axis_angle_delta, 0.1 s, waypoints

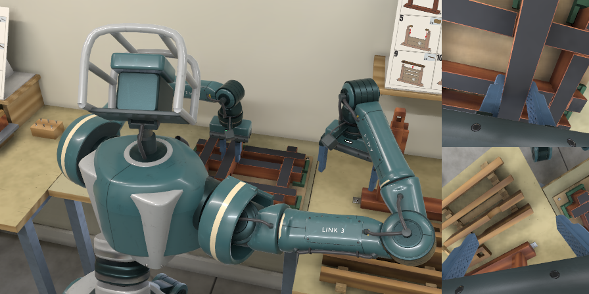R 310 -333 233, 0 0 -100, 0 100 0, 110. L 390 43 79, 0 1 -100, -34 94 0, 30. Base. Camera -558 -625 948, 65 48 -58, 58 -81 -2

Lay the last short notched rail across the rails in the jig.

right position: 0.0 0.0 0.0
left position: 0.0 0.1 -3.0; rotation: 0.38 0.68 0.63 0.5; gripper: 1.5
base: 0.0 0.0 0.0
